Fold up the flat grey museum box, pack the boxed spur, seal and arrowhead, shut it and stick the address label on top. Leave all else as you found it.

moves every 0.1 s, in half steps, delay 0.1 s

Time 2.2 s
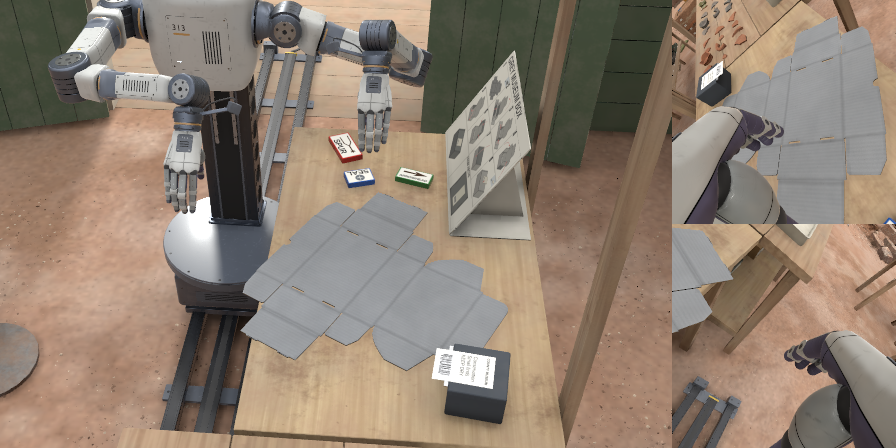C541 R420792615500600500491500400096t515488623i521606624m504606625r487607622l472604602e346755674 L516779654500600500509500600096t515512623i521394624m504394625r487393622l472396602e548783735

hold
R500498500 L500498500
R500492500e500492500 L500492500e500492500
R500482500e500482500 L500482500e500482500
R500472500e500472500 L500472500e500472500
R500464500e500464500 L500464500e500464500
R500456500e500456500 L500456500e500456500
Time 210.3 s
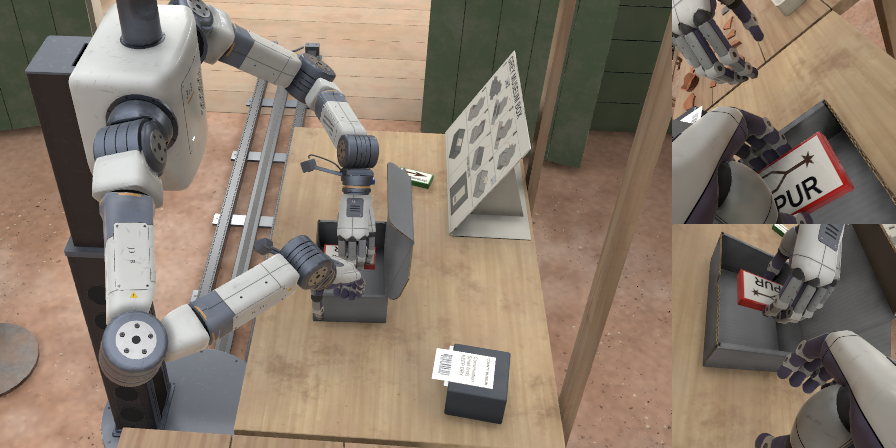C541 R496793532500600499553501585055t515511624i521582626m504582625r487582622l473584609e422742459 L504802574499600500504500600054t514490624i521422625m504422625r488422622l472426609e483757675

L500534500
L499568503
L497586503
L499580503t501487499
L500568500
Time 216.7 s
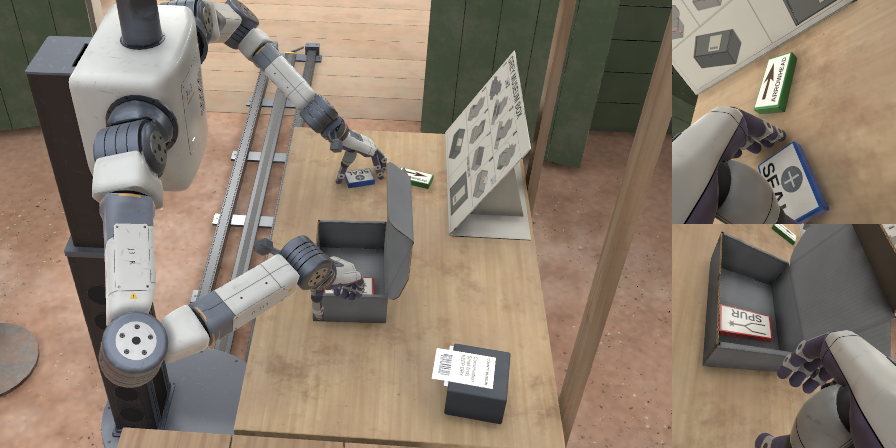C541 R496793531500600499553501585055t515511624i521582626m504582625r487582622l473584609e422742459 L514827673499600500403499477096t515509624i521400626m504397626r487397622l472400604e436746722

Lt500494500i500501499m500504499r500504500l500518505
hold
Lt500494500i500500499m500504500r500504500
Lt500495500m500506500r500504500l500508501
Lt500494500i500496498m500506500r500504500l500505500
Lt500494500i500493498m500505500r500504500l500505500
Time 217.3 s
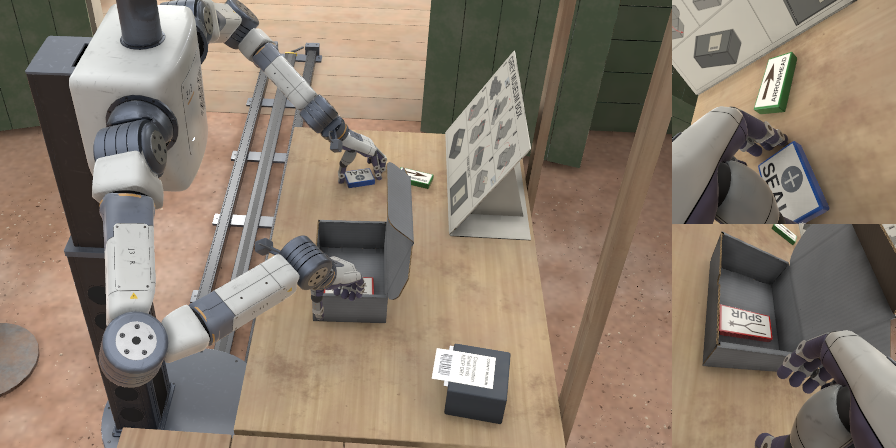C541 R496793531500600499553501585055t515511624i521582626m504582625r487582622l473584609e422742459 L514827673499600500403499477082t515501624i521405627m504404625r488402622l472420609e436746722

Lt500494500i500491497m500505500r500504500l500504500
Lt500494500i500492498m500505500r500504500l500505500
Lt500494500m500505500r500504500l500505500
Lt500495500m500505500r500505500l500505500
Lt500498500m500501500r500501500l500497501
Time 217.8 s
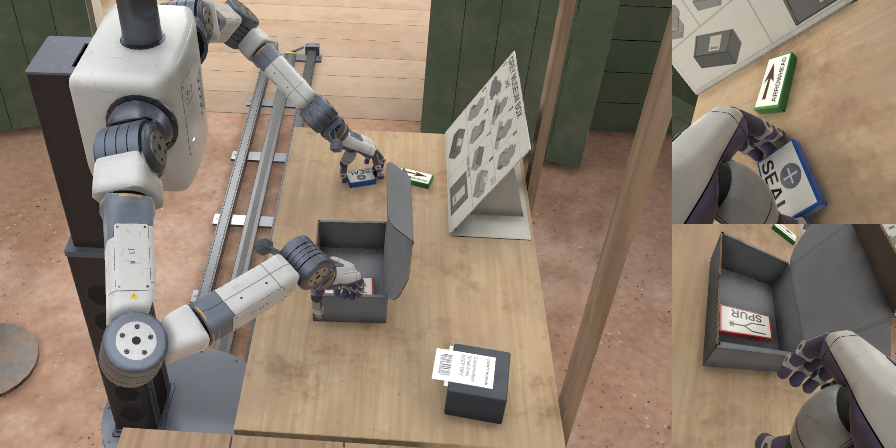C541 R496793531500600499553501585055t515511624i521582626m504582625r487582622l473584609e422742459 L514827673499600500403499477074t515493624i521397625m504410625r488408622l472427609e436746722

Lt500494500i500502500m500501500r500499500l500479499
Lt500490500i500505501m500502500
Lt500488500i500505502m500504500
Lt500490500m500505500
Li500499500m500508500r500501500l500499500
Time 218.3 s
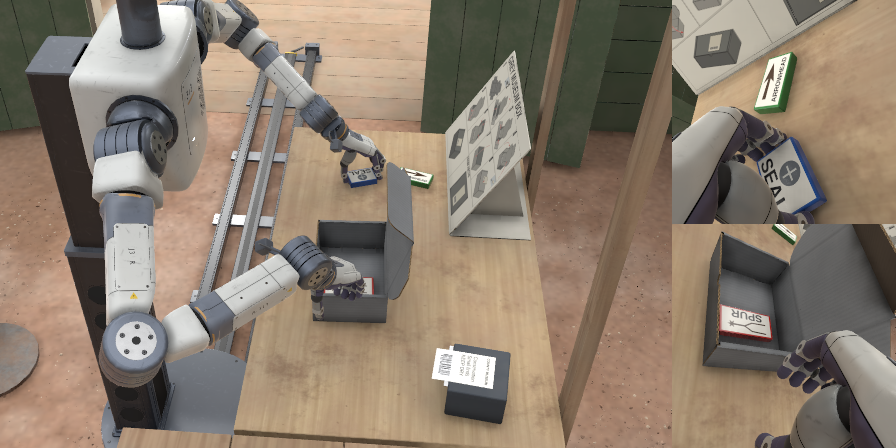C541 R496793531500600499553501585055t515511624i521582626m504582625r487582622l473584609e422742459 L514827673499600500403499477068t516490624i521404627m504409625r488408622l472409608e436746722

Li500501500m501509499r500503500
hold
Lt499491499r500502500
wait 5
L500494500
L499482498
L500452500
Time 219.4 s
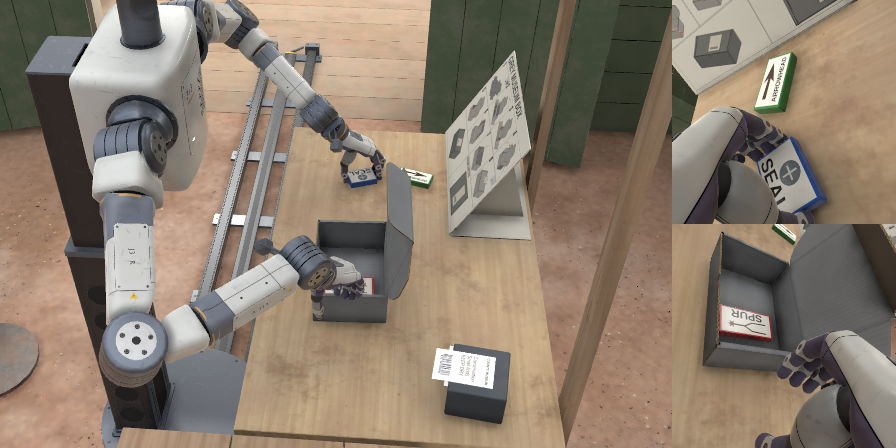C541 R496793531500600499553501585055t515511624i521582626m504582625r487582622l473584609e422742459 L514827673499600500403499477068t516490624i521404627m504409625r488409622l472408608e436746722

L502412499t498490499
L501390488
L498394463500504500500e516464510
L495420427500508500500e527504492
L494448397500512500500e538546469
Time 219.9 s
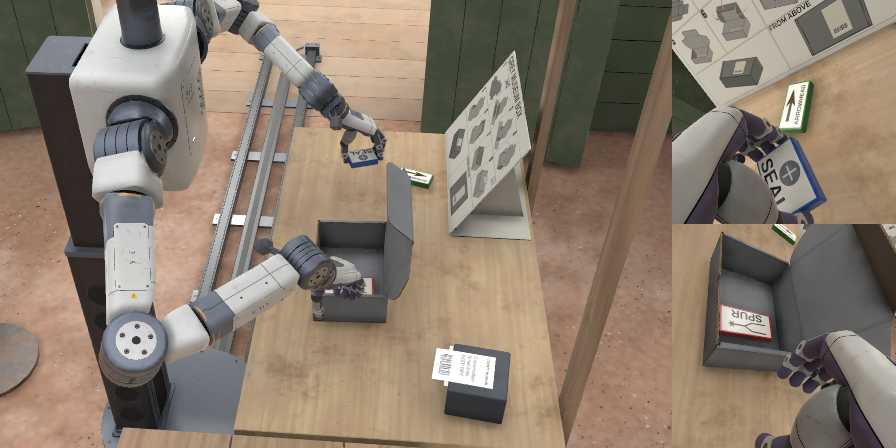C541 R496793531500600499553501585055t515511624i521582626m504582625r487582622l473584609e422742459 L514808670500600500403500477068t515490624i521404627m504409625r487409622l472408608e437737726

L493470375500516500500e549576449
L492482369500516500500e556584435
L491488367500516500500e561584423
L492490369500514500500
L491494367500514500500
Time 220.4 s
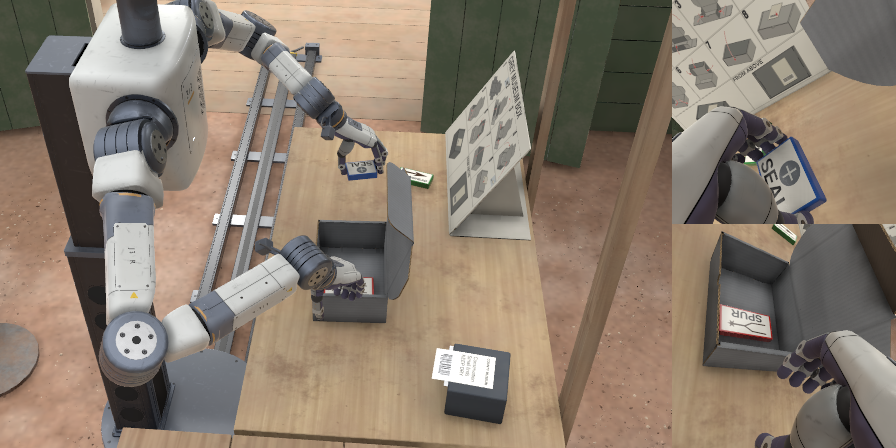C541 R496793531500600499553501585055t515511624i521582626m504582625r487582622l473584609e422742459 L513799643500600500401500488068t515490624i521404627m504409625r487409622l472408608e448753714

L490496370500514500500
L487502372500512500500e553556396
L483506373500510500500e548548394
L480512372498510501500e540542391
L479516373498510501500e532538388
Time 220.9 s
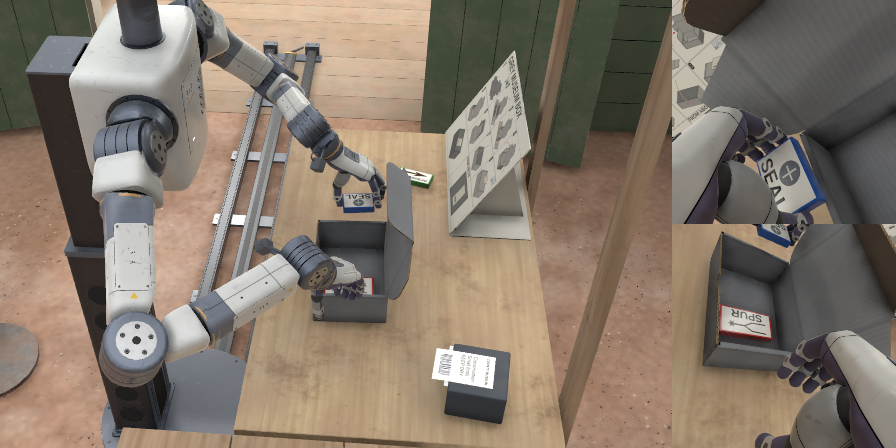C541 R496793531500600499553501585055t515511624i521582626m504582625r487582622l473584609e422742459 L510799611500600500400500499068t515489624i521404627m504409625r487409622l472408608e462768690

L481516398500508500500e520528411
L489508443
hold
hold
hold
